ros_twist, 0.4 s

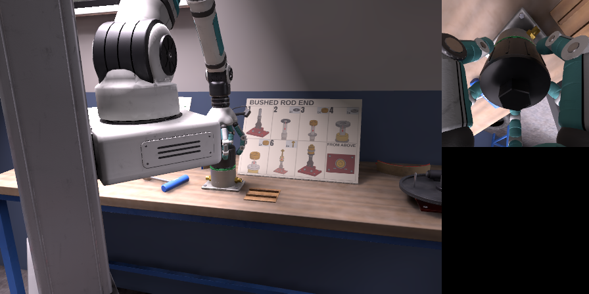R 430 395 946, 0 -1 -100, -83 -56 1, 93, tips 0 -55 147, 51 -17 146, 31 44 146, -32 44 146, -52 -17 147. Camera -113 -629 1268, 45 86 -26, 88 -47 -4

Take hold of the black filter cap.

twist: {linear: {x: -0.001, y: -0.001, z: -0.001}, angular: {x: 0.02, y: 0.01, z: -0.06}}
gripper: {position: 0.084}
thumb: {thumb_x: 0.000, thumb_y: 0.013, thumb_z: 0.000}
index: {index_x: -0.013, index_y: 0.003, index_z: 0.000}
middle: {middle_x: -0.006, middle_y: -0.009, middle_z: 0.000}
ring: {ring_x: 0.007, ring_y: -0.011, ring_z: 0.000}
little: {little_x: 0.012, little_y: 0.002, little_z: 0.000}
